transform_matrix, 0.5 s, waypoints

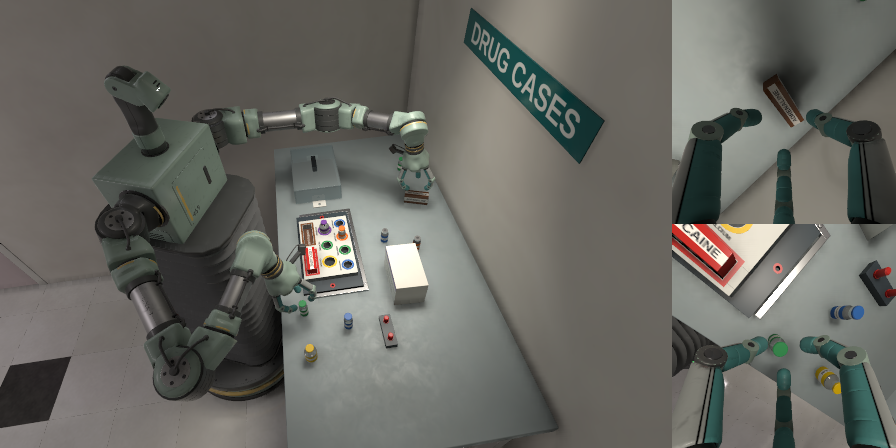R 431 -157 89, 31 11 -94, 57 -82 9, 43, tips 0 -30 147, 25 15 147, -25 14 147. L 687 361 100, 16 9 -98, -3 100 8, 58, tips 0 37 147, 32 -18 147, -32 -18 147. Base. Camera 689 -615 947, -20 64 -74, 97 25 -4
right matrix: 0.760 0.572 0.309 0.431 0.568 -0.816 0.112 -0.157 0.316 0.090 -0.945 0.089; gripper: 0.043; thumb: 0.000 -0.030 0.147; index: 0.025 0.015 0.147; middle: -0.025 0.014 0.147
left matrix: -0.986 -0.034 0.164 0.687 -0.020 0.996 0.087 0.361 -0.167 0.083 -0.983 0.100; gripper: 0.058; thumb: 0.000 0.037 0.147; index: 0.032 -0.018 0.147; middle: -0.032 -0.018 0.147
base: 0.000 0.000 0.000

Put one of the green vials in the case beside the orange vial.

right matrix: 0.760 0.572 0.308 0.430 0.567 -0.816 0.113 -0.157 0.316 0.089 -0.945 0.089; index: 0.025 0.015 0.146; middle: -0.025 0.014 0.146
left matrix: -0.984 -0.051 0.171 0.692 -0.035 0.995 0.093 0.367 -0.175 0.085 -0.981 0.086; thumb: 0.000 0.038 0.147; index: 0.033 -0.019 0.147; middle: -0.032 -0.019 0.147
